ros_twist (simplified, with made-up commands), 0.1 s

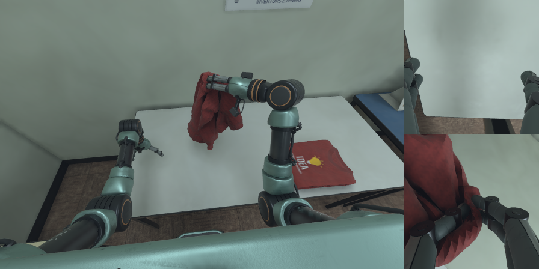R 566 -86 541, 67 66 -34, -32 67 66, 2, tips 0 -10 146, 12 7 147, -12 12 148. L 544 237 141, 0 0 -100, 0 -100 0, 126, tips 0 75 145, 12 -74 147, -12 -74 147. Base. Head -6 54. Camera 126 -8 879, 58 -6 -81, -10 -100 0

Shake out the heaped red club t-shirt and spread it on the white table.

right_twist: {linear: {x: 0.004, y: 0.003, z: 0.370}, angular: {x: 0.00, y: 0.00, z: 0.00}}
right_gripper: {position: 0.000}
right_thumb: {thumb_x: 0.000, thumb_y: 0.000, thumb_z: 0.000}
right_index: {index_x: 0.000, index_y: 0.000, index_z: 0.000}
right_middle: {middle_x: 0.000, middle_y: 0.000, middle_z: 0.000}
left_twist: {linear: {x: 0.000, y: 0.000, z: 0.000}, angular: {x: 0.00, y: 0.00, z: 0.00}}
left_gripper: {position: 0.126}
left_thumb: {thumb_x: 0.000, thumb_y: 0.000, thumb_z: 0.000}
left_index: {index_x: 0.000, index_y: 0.000, index_z: 0.000}
left_middle: {middle_x: 0.000, middle_y: 0.000, middle_z: 0.000}
cmd_vel: {linear: {x: 0.000, y: 0.000}, angular: {z: 0.00}}
head: {pan: 0.00, tilt: 0.00}
